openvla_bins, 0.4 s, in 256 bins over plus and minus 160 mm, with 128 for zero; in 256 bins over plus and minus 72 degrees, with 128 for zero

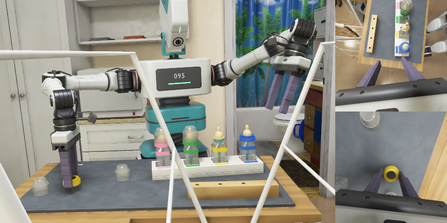R -306 217 1002, 5 98 18, -2 19 -98, 52. L 351 -13 1016, -29 95 10, -22 -17 96, 70. Base. Camera 1285, -5 -98 -18

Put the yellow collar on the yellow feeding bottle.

190 84 133 128 116 126 98 128 128 128 128 128 128 140 128 128 128
